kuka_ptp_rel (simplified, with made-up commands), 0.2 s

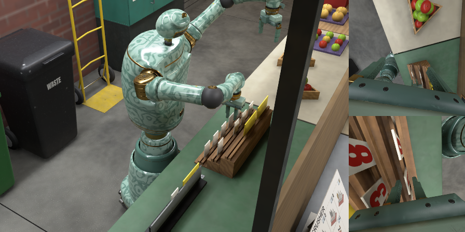R joints 107 10 -105 101 -111 90 -17, 416 8 86, 0 -1 -100, -98 17 0, 29. L joints 151 43 -123 76 -105 132 -151, 494 339 397, 0 0 -100, 78 -62 0, 110. Torso joints 303. Base. Camera 749 -1607 1297, -30 75 -60, 93 37 0

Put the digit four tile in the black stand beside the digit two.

R: PTP_REL {A1 0.04, A2 -0.07, A3 0.03, A4 0.01, A5 0.04, A6 0.06, A7 0.00}
R: GRIP(0.4)
